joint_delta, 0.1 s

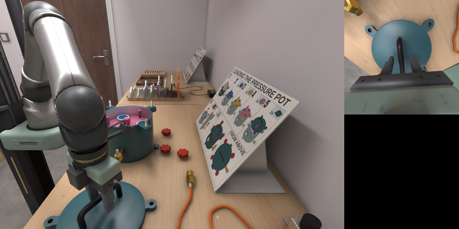R joints 38 44 -15 76 12 61 68, 460 -456 51, 0 0 -100, 84 -54 0, 44. Torso joints 480. Base. Camera 619 -741 396, 0 91 -42, 100 1 1

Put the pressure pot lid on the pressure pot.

R500500500500500500500460
